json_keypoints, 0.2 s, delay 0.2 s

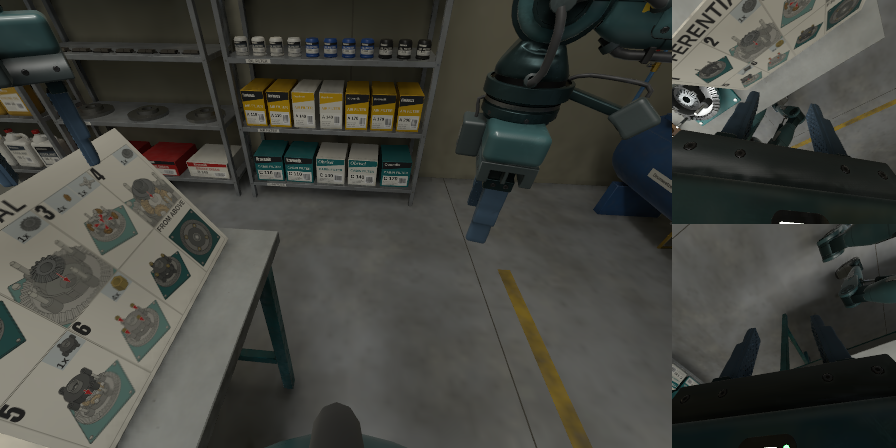R 398 -171 256, 0 -1 -100, -94 34 0, 62. L 383 290 332, 0 0 -100, 61 -79 0, 58. Base. Camera 114 0 475, 77 0 -64, 0 -100 0
{"right": {"points": [397.9, -170.5, 375.7, 436.2, -185.3, 255.8, 359.6, -157.2, 255.6]}, "left": {"points": [383.3, 290.0, 452.5, 407.2, 259.7, 332.4, 359.6, 320.9, 332.5]}, "base": [0.0, 0.0, 0.000]}

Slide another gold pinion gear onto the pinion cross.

{"right": {"points": [397.7, -170.6, 375.4, 436.0, -185.4, 255.5, 359.4, -157.3, 255.3]}, "left": {"points": [394.7, 352.7, 447.0, 421.4, 325.2, 326.9, 373.8, 386.4, 327.3]}, "base": [0.1, -0.1, 0.000]}
